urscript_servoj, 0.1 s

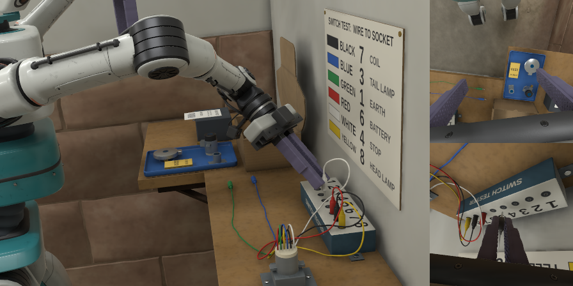R joints 105 32 -126 87 -117 83 -60, 607 -361 88, 36 -61 -70, 86 51 0, 11. L joints 127 16 -83 91 -52 105 -97, 342 26 351, 0 0 -100, 0 100 0, 128. Torso joints 360. Camera 135 -1183 507, 29 90 -33, 94 -34 -10
servoj([1.8410, 0.5539, -2.1935, 1.5195, -2.0436, 1.4510, -1.0494]) # right
rq_move(234) # right
servoj([2.2234, 0.2814, -1.4410, 1.5916, -0.9152, 1.8313, -1.6999]) # left
rq_move(0) # left
set_torso([0.360])

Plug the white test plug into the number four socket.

servoj([1.8370, 0.5528, -2.1937, 1.5167, -2.0444, 1.4486, -1.0475]) # right
rq_move(255) # right
